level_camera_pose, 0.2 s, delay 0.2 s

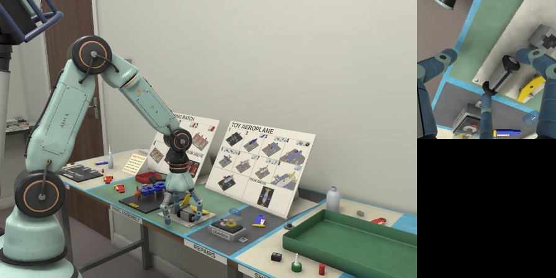R -99 486 1108, 0 100 1, 69 -1 72, 89, tips 0 -53 147, 46 26 146, -46 26 147. Base. Camera 518, 0 21 98, 100 2 0
R475621527500600501569499572089t500500500i500500500m500500500 B500500500

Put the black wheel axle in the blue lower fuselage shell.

R475623527500600501569499572076t500510500i491495500m509495500
